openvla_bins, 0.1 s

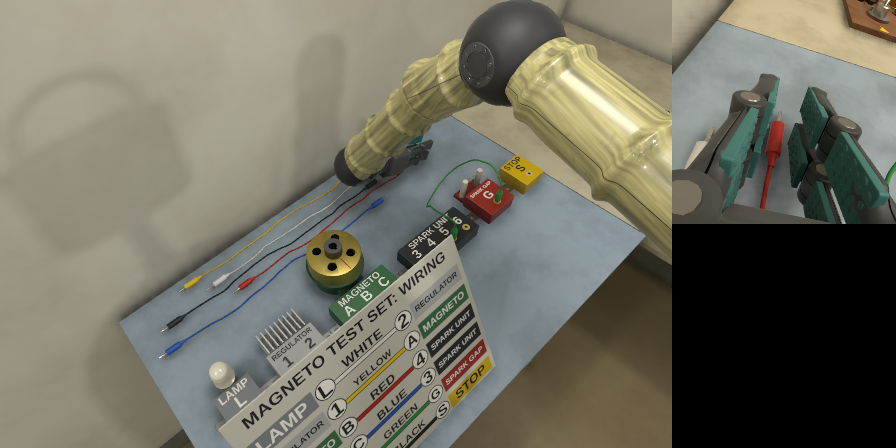R 205 -188 1119, 72 -28 63, 65 59 -48, 20. Camera 1626, -7 -59 -81

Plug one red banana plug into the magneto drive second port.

128 130 131 128 128 128 46
